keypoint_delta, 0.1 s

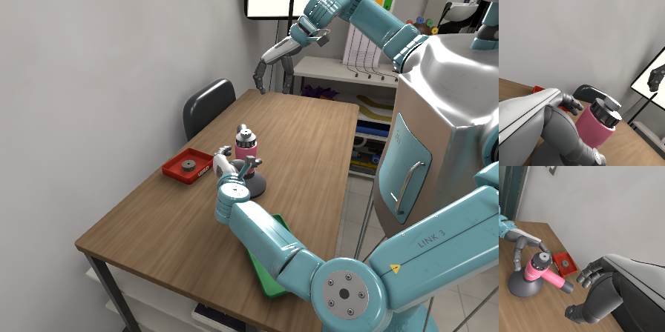R 70 271 742, 0 100 0, -100 0 8, 46, tips 15 16 125, 24 77 126, 6 77 125. L -17 421 624, 53 22 82, 84 0 -54, 87, tips 15 4 124, 22 -98 125, 4 -97 125. Base. Camera 541, 0 59 81, 100 0 0

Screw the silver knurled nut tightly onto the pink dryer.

R510495513495501503504501497t500500500i500500500m500500500 L483492474497499503504499498t500500500i500501500m500499500
